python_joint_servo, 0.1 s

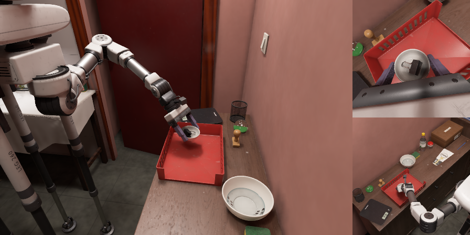R joints -91 110 104 128 95 28 164, 699 140 92, 59 -24 -77, -42 -91 -3, 83. Torso joints 605. Camera 774 -587 592, -16 85 -50, 99 17 -3
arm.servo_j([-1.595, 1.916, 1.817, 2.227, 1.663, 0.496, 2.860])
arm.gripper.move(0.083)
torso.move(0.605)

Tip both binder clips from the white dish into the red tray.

arm.servo_j([-1.596, 1.913, 1.817, 2.224, 1.647, 0.495, 2.885])
arm.gripper.move(0.075)
